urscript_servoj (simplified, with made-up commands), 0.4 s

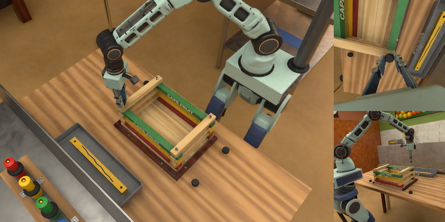R joints 42 42 17 80 -13 59 -141, 526 -299 190, 0 0 -100, 88 48 0, 28. Torso joints 402. Base. Camera 940 347 1154, -42 -40 -81, -68 73 -1
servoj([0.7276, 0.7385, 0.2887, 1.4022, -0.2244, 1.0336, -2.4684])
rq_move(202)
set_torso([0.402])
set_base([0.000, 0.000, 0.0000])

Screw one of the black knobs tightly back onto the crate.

servoj([0.7263, 0.7490, 0.2862, 1.4103, -0.2280, 1.0153, -2.4653])
rq_move(255)
